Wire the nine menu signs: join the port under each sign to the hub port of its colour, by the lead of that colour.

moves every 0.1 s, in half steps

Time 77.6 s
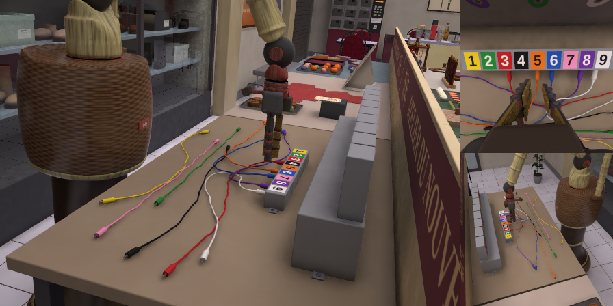C520 R532602543500600500474500403025e479443559

R466476552500454500500
R466494562501442502500
R463498566501436502500
R460498568500434500500
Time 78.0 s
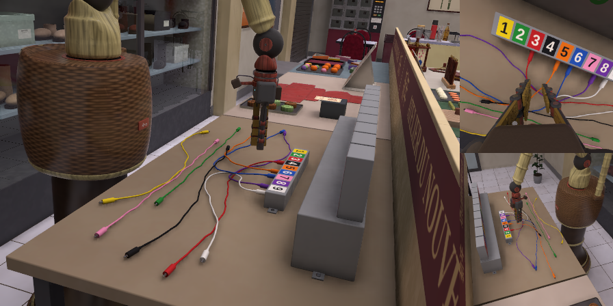C520 R525599555500600500514500401025e475438566

R459498569500434500500
R459496569500434500500
R460496568501434502500
R460498568501434502500
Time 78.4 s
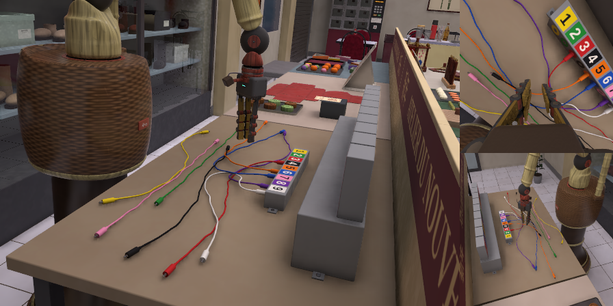C520 R517599570500600499559500419025e473435576

R460498568500436500500
R459498569502436499500
R460496568503436500500
R461502562501440502500
